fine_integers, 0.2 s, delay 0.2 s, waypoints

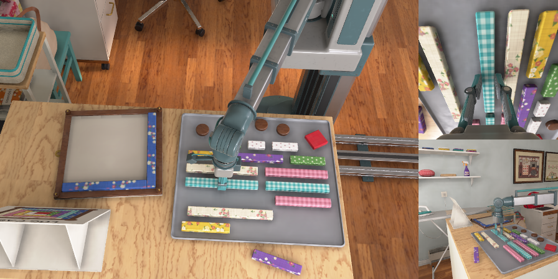R 322 642 30, 0 0 -100, -1 -100 0, 27. Camera 373 1256 1220, -1 -54 -84, -100 -3 3
32180,64203,2959,31411,-115,25,2673

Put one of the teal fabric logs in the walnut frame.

33560,63517,6705,31415,-116,26,1699
